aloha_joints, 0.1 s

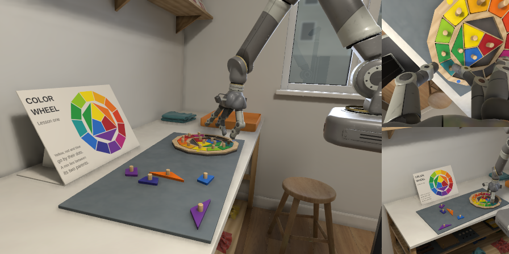R joints -4 25 -9 122 6 34 0, 525 -13 89, 8 6 -100, 90 -43 4, 31, tips 0 -28 176, 30 119 162, 0 26 178, -30 117 163. Torso joints 711. Camera 121 934 341, 52 -82 -23, -84 -54 4
[-0.067, 0.435, -0.151, 2.135, 0.110, 0.601, -0.002, 0.20, 0.000, -0.028, 0.176, 0.030, 0.119, 0.162, 0.000, 0.026, 0.178, -0.030, 0.117, 0.163, 0.711]

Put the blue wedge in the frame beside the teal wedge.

[-0.193, 0.414, -0.156, 2.172, 0.108, 0.571, 0.140, 0.21, 0.000, -0.029, 0.176, 0.030, 0.123, 0.158, 0.000, 0.026, 0.178, -0.030, 0.124, 0.157, 0.711]
